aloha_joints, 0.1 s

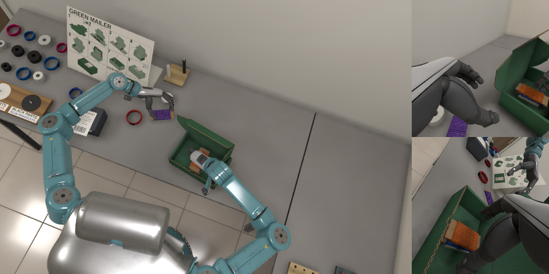R joints 70 33 -71 113 59 -61 -3, 469 -25 104, 21 -1 -98, 26 96 4, 96, tips 15 -12 123, 21 104 125, 4 106 126. L joints 75 51 -67 75 122 -59 -8, 566 208 162, -33 -60 -73, -87 49 -2, 63, tips 15 -8 125, 21 -86 126, 4 -86 125. Torso joints 273. Base. Camera 109 -167 1381, 34 13 -93, 48 -88 5
[1.314, 0.887, -1.163, 1.301, 2.135, -1.029, -0.136, 0.66, 0.015, -0.008, 0.125, 0.021, -0.086, 0.126, 0.004, -0.086, 0.125, 1.224, 0.584, -1.244, 1.979, 1.022, -1.066, -0.049, 1.00, 0.015, -0.012, 0.123, 0.021, 0.104, 0.125, 0.004, 0.106, 0.126, 0.273, 0.000, 0.000, 0.000]

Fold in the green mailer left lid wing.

[1.309, 0.827, -1.156, 1.187, 2.159, -0.973, -0.075, 0.67, 0.015, -0.007, 0.125, 0.021, -0.086, 0.125, 0.004, -0.086, 0.125, 1.159, 0.535, -1.293, 1.846, 0.978, -0.960, -0.127, 1.00, 0.015, -0.012, 0.123, 0.021, 0.105, 0.124, 0.004, 0.105, 0.125, 0.273, 0.000, 0.000, 0.000]
